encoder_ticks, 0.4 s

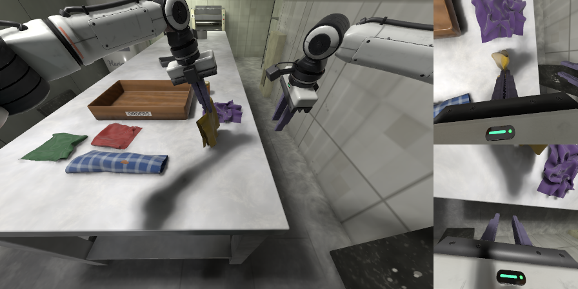R joints 107 41 -97 91 91 -85 -40, 562 -212 127, 26 -1 -97, 97 0 26, 36. L joints 105 13 -93 58 108 -82 45, 599 30 160, 12 -26 -96, -2 -97 26, 3. Torso joints 396. Base. Head 0 45. Camera 151 0 428, 71 0 -71, 0 -100 0
3268,2509,944,3084,3087,1085,1598,36,3248,2201,987,2711,3279,1110,2561,3,396,0,0,2048,2047,2559

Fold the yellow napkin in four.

3267,2509,944,3083,3087,1085,1597,36,3239,2193,992,2673,3274,1113,2531,0,396,0,0,2048,2046,2559
